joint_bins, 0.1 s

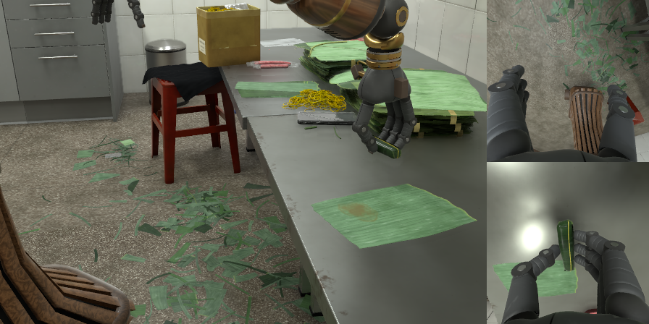R joints 10 33 56 33 -67 12, 458 -556 639, 6 -4 -100, 87 -50 7, 20, tips 0 -20 144, 23 17 146, 0 17 146, -23 17 146. L joints 23 0 79 0 -102 90, 579 238 787, 0 0 -100, 0 -100 0, 126, tips 0 76 145, 23 -74 147, 0 -74 147, -23 -74 147. Torso joints 787. Camera -470 -890 1010, 75 53 -39, 57 -82 -1

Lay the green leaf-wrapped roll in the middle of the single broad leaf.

117 136 134 138 133 129 9 128 128 128 128 128 128 128 128 128 128 128 128 128 128 128 128 128 128 255 128 128 128 128 128 128 128 128 128 128 128 128 128
